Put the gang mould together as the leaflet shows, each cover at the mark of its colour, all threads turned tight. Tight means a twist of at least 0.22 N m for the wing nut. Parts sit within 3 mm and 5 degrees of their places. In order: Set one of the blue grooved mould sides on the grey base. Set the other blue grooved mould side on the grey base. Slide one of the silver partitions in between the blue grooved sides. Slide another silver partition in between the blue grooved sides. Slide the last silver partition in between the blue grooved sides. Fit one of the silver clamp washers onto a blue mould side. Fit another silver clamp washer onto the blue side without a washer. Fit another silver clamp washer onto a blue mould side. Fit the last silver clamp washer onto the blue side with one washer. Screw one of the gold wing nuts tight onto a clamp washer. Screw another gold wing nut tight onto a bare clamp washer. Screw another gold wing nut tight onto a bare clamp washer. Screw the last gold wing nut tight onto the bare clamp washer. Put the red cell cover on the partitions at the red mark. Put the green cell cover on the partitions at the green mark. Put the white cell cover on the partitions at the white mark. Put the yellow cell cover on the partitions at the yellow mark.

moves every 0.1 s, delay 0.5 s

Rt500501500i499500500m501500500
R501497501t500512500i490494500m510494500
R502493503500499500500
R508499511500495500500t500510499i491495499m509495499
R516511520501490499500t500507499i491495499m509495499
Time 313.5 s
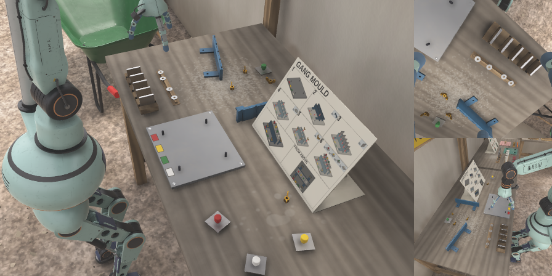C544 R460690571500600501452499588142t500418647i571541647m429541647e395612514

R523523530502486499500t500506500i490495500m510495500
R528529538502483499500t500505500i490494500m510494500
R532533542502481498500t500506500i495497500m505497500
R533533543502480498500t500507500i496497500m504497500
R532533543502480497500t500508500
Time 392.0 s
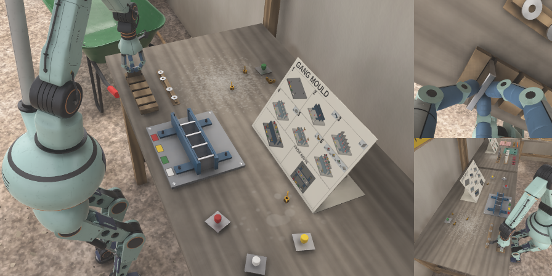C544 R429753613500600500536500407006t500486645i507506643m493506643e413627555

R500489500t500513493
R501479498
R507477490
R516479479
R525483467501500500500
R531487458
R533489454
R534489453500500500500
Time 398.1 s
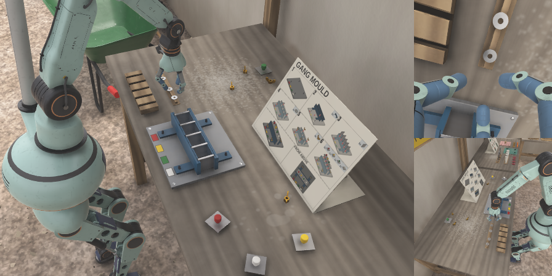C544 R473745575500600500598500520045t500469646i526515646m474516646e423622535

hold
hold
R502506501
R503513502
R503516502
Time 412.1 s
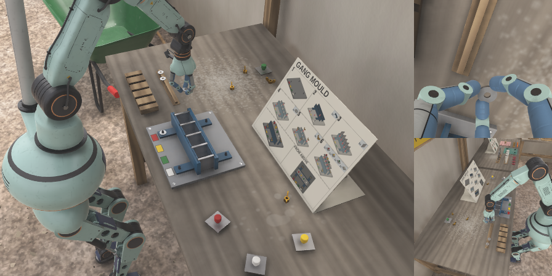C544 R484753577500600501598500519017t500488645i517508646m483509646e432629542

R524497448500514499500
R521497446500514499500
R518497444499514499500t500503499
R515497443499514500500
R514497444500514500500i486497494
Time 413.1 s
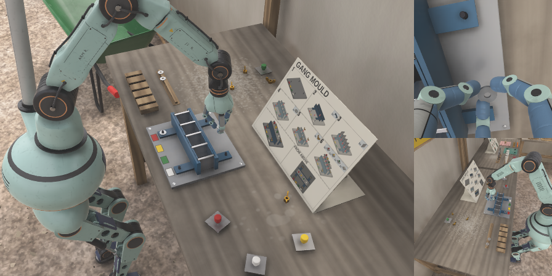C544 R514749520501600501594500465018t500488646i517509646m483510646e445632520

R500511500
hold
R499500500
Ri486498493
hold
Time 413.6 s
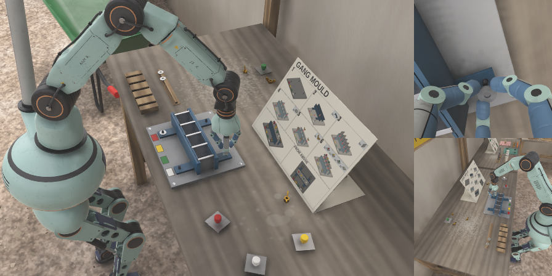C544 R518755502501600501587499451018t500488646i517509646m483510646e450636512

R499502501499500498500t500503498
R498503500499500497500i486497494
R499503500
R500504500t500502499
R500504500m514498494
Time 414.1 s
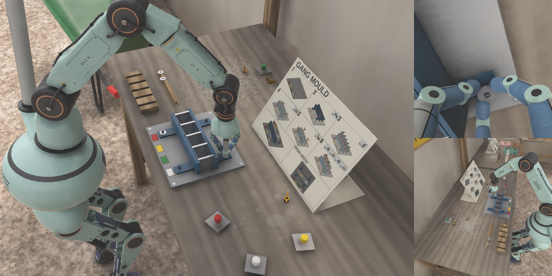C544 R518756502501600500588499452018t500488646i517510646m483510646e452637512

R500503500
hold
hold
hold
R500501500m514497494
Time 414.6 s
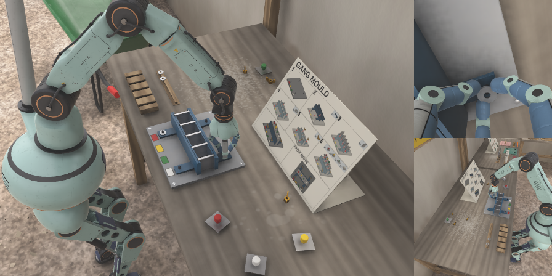C544 R518758502504600500587496452018t500487646i516510646m483510646e451637512

Ri489497496m510498496
R500502500t500501500i496499499m504499499
Rt500499500i501500500m499501500
Rt500496500i502502500m497502500
Rt500494500i503503499m496503500
hold
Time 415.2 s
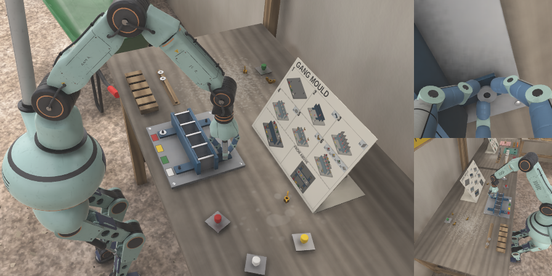C544 R518759502504600500587496452018t500487646i517510646m483510646e452637512

Ri502501500
R500499500i499499500m497501500
R500488500
R499476502500498500500t500489501i503502500m494503500
R496466512499489500500t500488501i506503501
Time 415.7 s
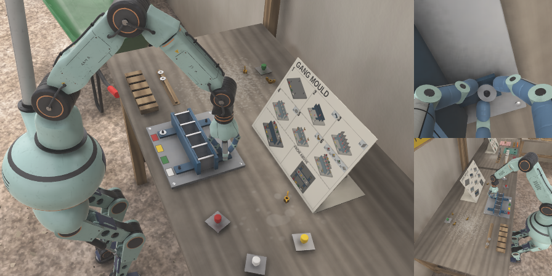C544 R518759502504600499587496452025t500484645i520512646m481512646e452638512

R493463525499477500500i506503501
R489474541499462501500t500496500
R485490553498450501500i502501500
R483500559498444501500
R483503559499444502500
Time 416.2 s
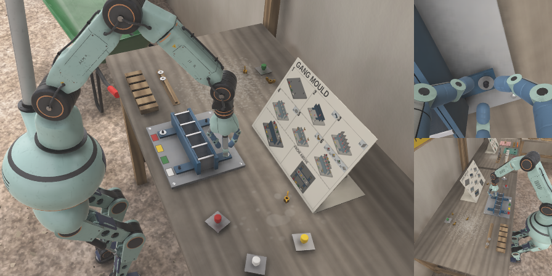C544 R518752503504600499589496455036t500476646i521513646m476514646e449635512

R481504558499444502500
R480504557499443501500
R477504555499444501500
R475504554499444502500
R473504552500445502500
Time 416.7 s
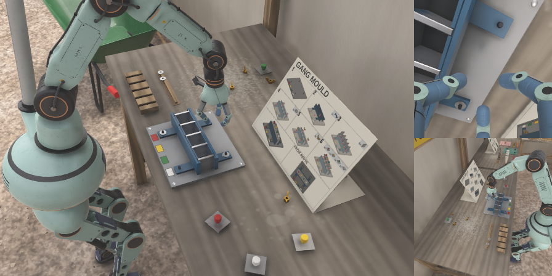C544 R510743529504600499593497537045t500469646i526515647m473516646e439628522

R469504552500443501500
R466504549500444501500
R464504547500444502500
R462504546500444502500
R460504545500444501500
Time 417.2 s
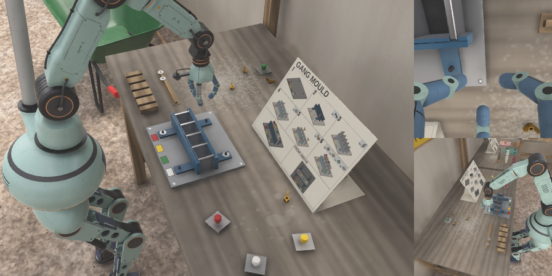C544 R498746561502600499510501599046t500469646i526515647m473516646e435628533

R458504545500444501500
R459504544500445501500
R463504540501450502500
R470504532501459502500
R481508520501474501500
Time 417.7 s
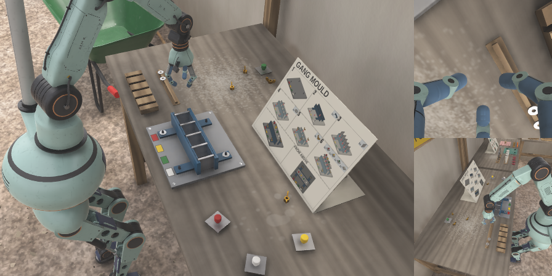C544 R478748588501600499417501556046t500469646i526515647m473516646e429628543

R491511509500488500500
R497508503500496500500
hold
hold
hold
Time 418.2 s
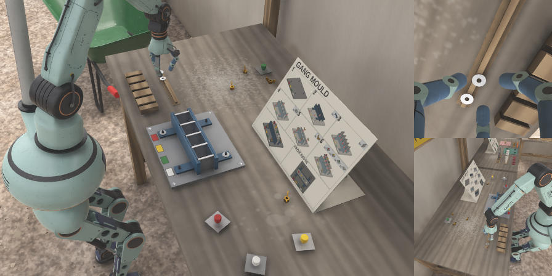C544 R458750609500600500405500469046t500469646i526515647m473516646e424630553

R501500500500510500500
R501500500500522500500
R502500501500536500500
R502500501500546500500
R502500501500551500500
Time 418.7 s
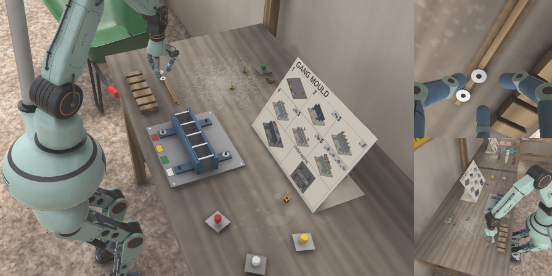C544 R457753610500600500407500463046t500469646i526515647m473516646e424631555

R502500501500554499500
R501500501500553499500
R501500501500553500500
R502499501500554500500
R502500501500555500500
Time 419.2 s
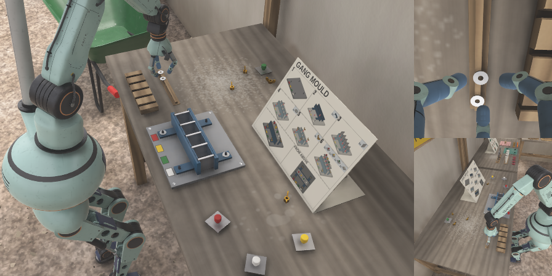C544 R458753611500600500403500523046t500469646i526515647m473516646e424632555

R502500501500555500500
R502500501500554499500
R502499500500553499500
R502499501500554500500
R502500501500552500500
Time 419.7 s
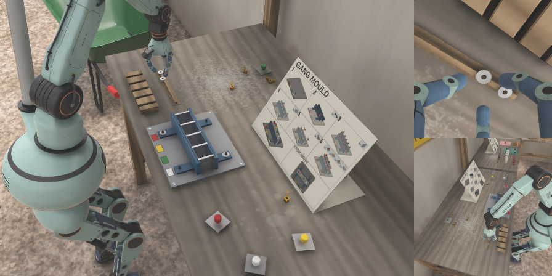C544 R459753611500600500469500595046t500469646i526515647m473516646e425632556

R502500500500546499500
R501500500500535499500
R500500500500523500500
R500500500500512500500
hold
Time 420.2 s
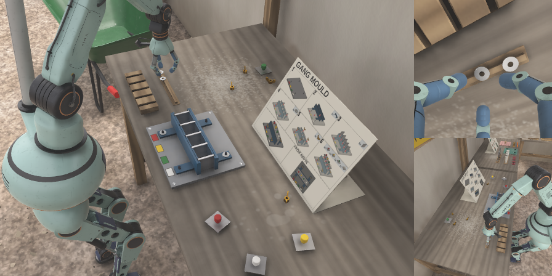C544 R460752612500600500565500576046t500469646i526515647m473516646e425632556

hold
R500506501
R500513501
R500517501
R500517500
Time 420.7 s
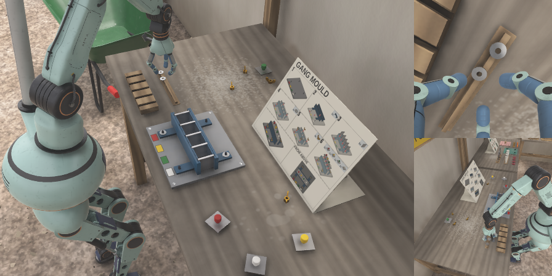C544 R460752612500600500593500537046t500469646i526515647m473516646e425633556

R500515500
R500512500501500500500
R500507500
hold
hold
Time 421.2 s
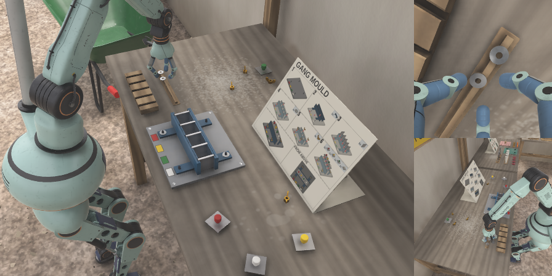C544 R460758612500600499593500537046t500469646i526515647m473516646e427635558

Rt500505500i496497500m503498500
hold
Rt500505500i496497500m503498500
Rt500505500i496498500m503498500
Rt500505500i496498500m503498500
Rt500505500i496498500m503498500
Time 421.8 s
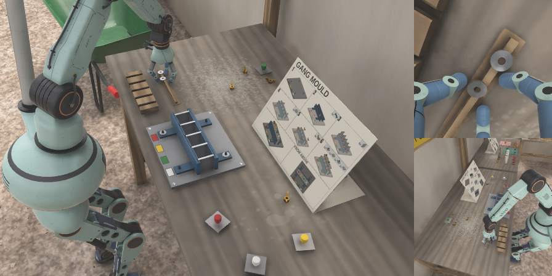C544 R460763612500600500593500537046t500469646i526515647m473516646e428637560

Rt500505500i496498500m503498500
Rt500505500i496498500m503498500
Rt500505500i496498500m503498500
Rt500505500i495497500m504498500
Rt500501500i495497500m501500500
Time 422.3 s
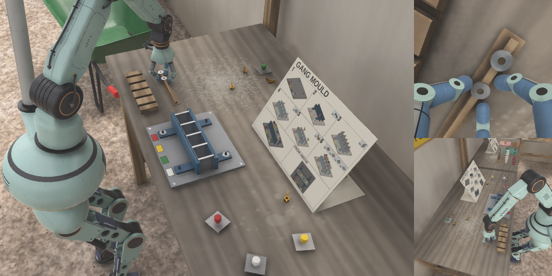C544 R460762612500600500593500537032t500478646i521512647m478513646e428637560

Rt500502499i496498498m503498499
Rt500506497i492496495m508495496
Rt500509495i489494493m512493494
Rt500508496
Ri491495495
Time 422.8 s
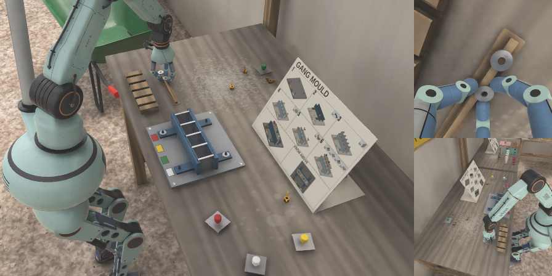C544 R460762612500600500593500537021t500484647i516509647m481511647e428637560

hold
hold
R502492498500499500500
R505485493500496500500
R513483479500491500500
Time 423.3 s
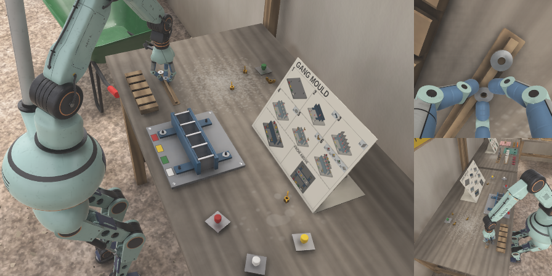C544 R460762612500600500593500537018t500486646i514508646m481510646e428637560

R522486464500485500500
R528486454500481500500
R531485449500478500500
R532484448500477499500
R531484449500478499500
R531484449500478499500
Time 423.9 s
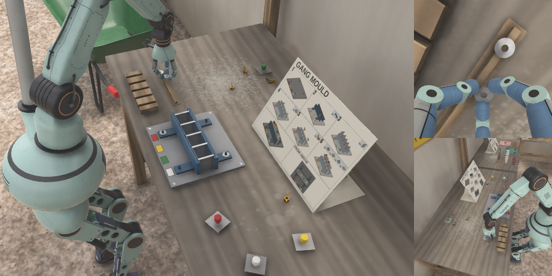C544 R463757608500600500590500544018t500486646i514508646m481510646e428634556

R532485449499478499500
R532485449499478499500
R532485449499478499500
R531489451499478499500
R527498456499480499500
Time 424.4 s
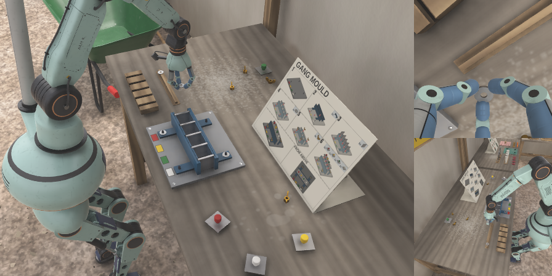C544 R480749580501600502566498576018t500486646i514508646m481510646e429627540

R519518469500486499500
R510535485500493499500
R504534495i491496496
R500525499
R499513500
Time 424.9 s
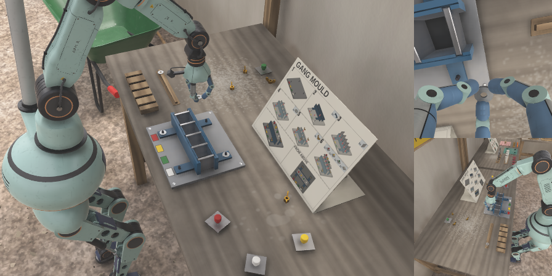C544 R497741552502600503529497596018t500486646i514508646m481510646e431624529

hold
hold
hold
R500502501
R500504502
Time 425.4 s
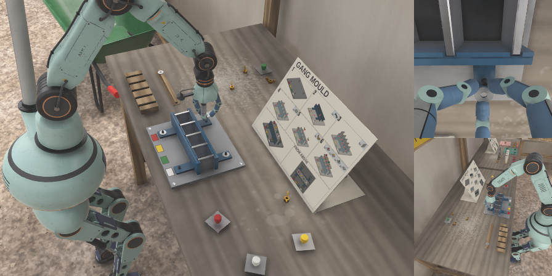C544 R502755543502600503516497599019t500486646i514508646m481510646e441630528

R500504501501500500500
R500504500
R499504500
R500503500
hold
Rt499507497m512493494
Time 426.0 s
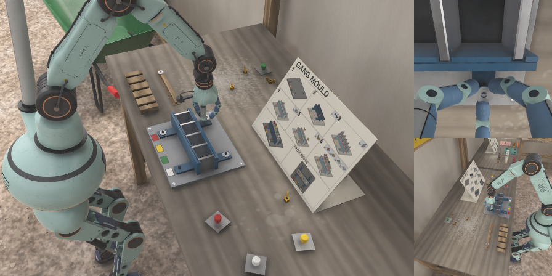C544 R502757543503600503516497599019t500486646i514508646m481510646e442631528

R500500500
hold
hold
R500501500
R499502500t499505498i494497497m509495496
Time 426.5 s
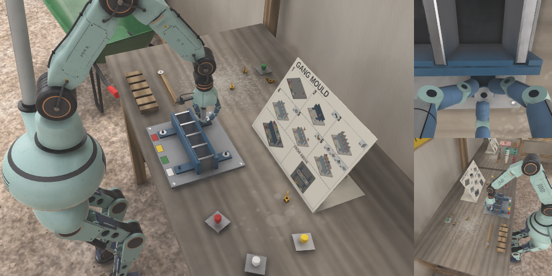C544 R502758543503600504516496599019t500486646i514508646m482510646e443632528

Rt500502499i498499499m503498499
R500502500t500499500i501501500m499501500
Rt500497500i502502500m497502500
Rt500495500i504502500m496502500
hold
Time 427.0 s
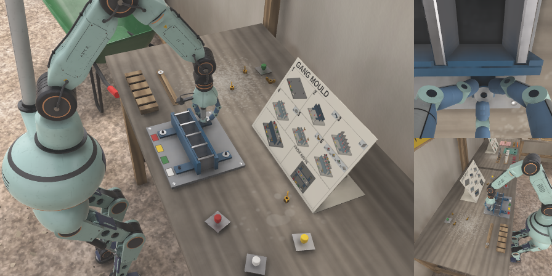C544 R502758543503600504516496599019t500485646i514508646m482510646e443632528

R500500500i502501500m499500500
R500498500t500498500m503498500
R500490500t500498500
R499481504500501500500t500492500i505503500m498502500
R496481518500505500500t500490500i508505500m494504500
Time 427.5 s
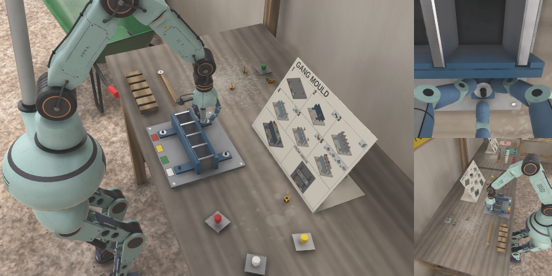C544 R502759543503600504516496599026t500482646i517510646m478512646e443632528

R492487533499511501500
R490493546499515501500
R488497553500516501500
R485499555500517501500m499501500
R483500555500518501500
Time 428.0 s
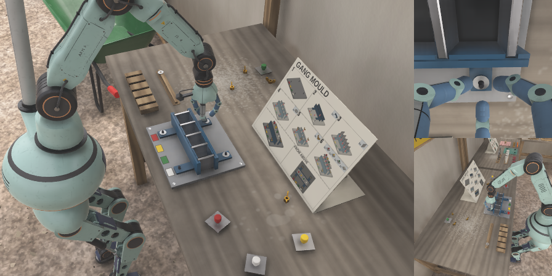C544 R502753545503600504517496598033t500475646i521512646m478512646e440630528

R480500554501519500500
R476500552501519500500
R471499548500518501500
R467499546500519501500
R463499542500519501500
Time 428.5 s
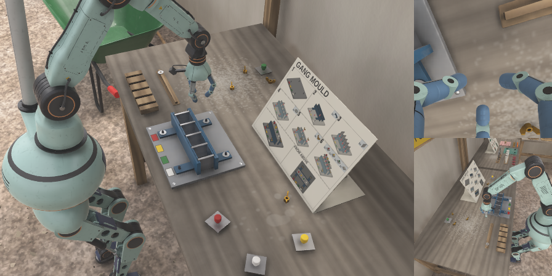C544 R495751572502600501545498589045t500469646i526516646m473515646e437630537

R459499541501518501500
R458499538501518501500
R458499536500518501500
R464500531500515501500
R471501525500512500500
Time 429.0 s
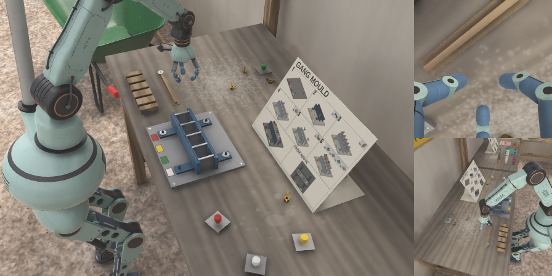C544 R479750599501600500574499567046t500469646i526516646m473515646e432633549

R483506515500507500500
R493510506501503501500
R498507501501501501500
hold
R500500500
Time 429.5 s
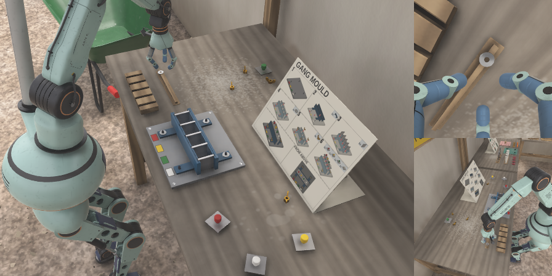C544 R458750619500600500591500542046t500469646i526516646m473515646e425634558

hold
R501501500
R503507501
R504513503
R504516503
R502516502
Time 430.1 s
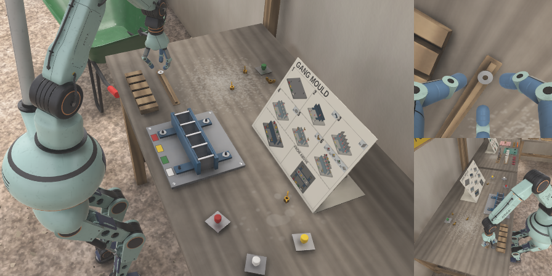C544 R454753622500600500593500537046t500469646i526516646m473515646e424635561

R500514500
R500512500
R500507500
hold
hold
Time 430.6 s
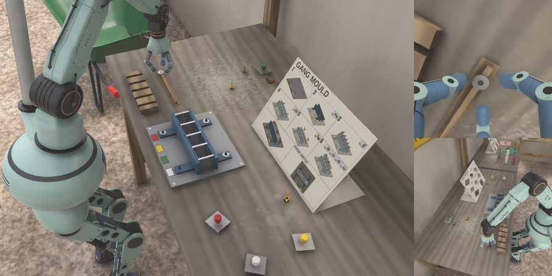C544 R456759623500600500593500537046t500469646i526516646m473515646e426638564

Rt500504500i496497500m504498500
R500500500
Rm504498500
Rt500504500i496498500m504498500
Ri496498500m504498500
Rt500504500i496498500m504498500
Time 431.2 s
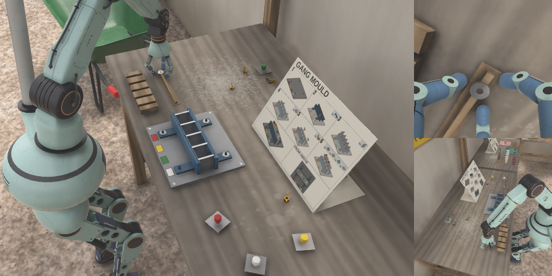C544 R456763623500600500593500537045t500470646i526516646m473515646e427641566

Rt500504500i496498500m504498500
Ri496498500m504498500
Rt500504500i496498500m504497500
Rt500504500i496498500m504497500
Ri496497500m504497500
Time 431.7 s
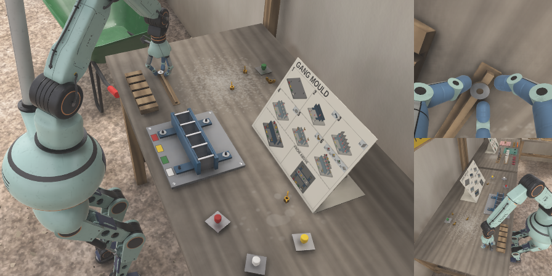C544 R456763623500600500593500537032t500476646i520512646m479512646e427641566

Rt500501500i498499499m502499499
Rt500504498i494496496m506496496
Rt500507496i490494494m510494494
Rt500508496m511494494
Rm510494495
hold
